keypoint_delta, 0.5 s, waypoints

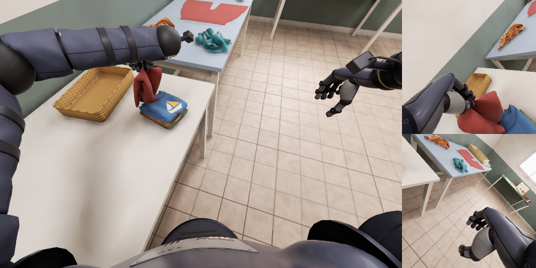R 344 314 323, 0 100 0, 4 0 100, 51, tips 15 14 124, 21 79 125, 4 79 125, -12 80 121, -28 82 109. L -205 341 537, -32 93 19, 64 36 -67, 0, tips 13 -40 125, 22 -52 126, 4 -54 127, -13 -47 122, -28 -49 109. Base. Head -5 55. Camera 557, 0 82 57, 100 0 0

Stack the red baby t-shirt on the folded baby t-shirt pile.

R500500500499500495500500504m500500500l500500500 L514505490496498501496497500t504478491i498513495m500509496r500500500l500500500 B500500500 E500500
